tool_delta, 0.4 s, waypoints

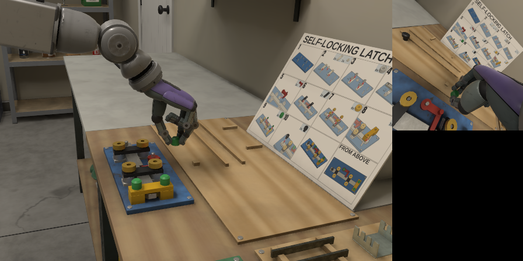R -35 301 755, 1 100 0, 94 0 34, 11, tips 16 35 122, 24 60 122, 6 60 123, -8 29 65, -17 31 57. Base. Camera 376, 1 35 94, 100 -3 0

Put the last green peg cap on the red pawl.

R539462518501500500489t501511496i499497499m500493497r500500499l500500501 B500500500
